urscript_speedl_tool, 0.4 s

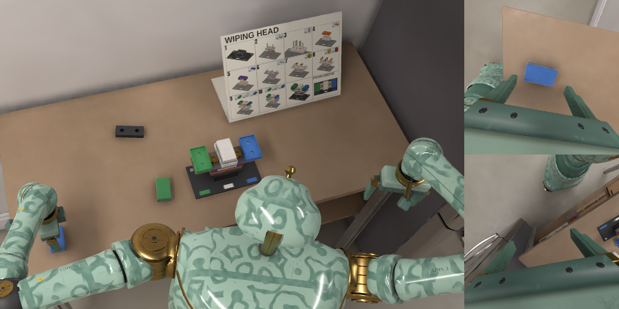R 517 1198 588, 0 100 0, -100 0 10, 110. L -362 1440 562, 1 100 1, -28 0 96, 95. Base. Camera 1506, 8 86 50, 100 -9 0

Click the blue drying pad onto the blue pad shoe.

speedl(in_tool([0.000, 0.000, 0.000, 0.00, 0.00, 0.00]), a=5) # right
rq_move(0) # right
speedl(in_tool([0.001, 0.000, 0.010, 0.00, 0.00, 0.00]), a=5) # left
rq_move(35) # left
set_base([0.000, 0.000, 0.000])
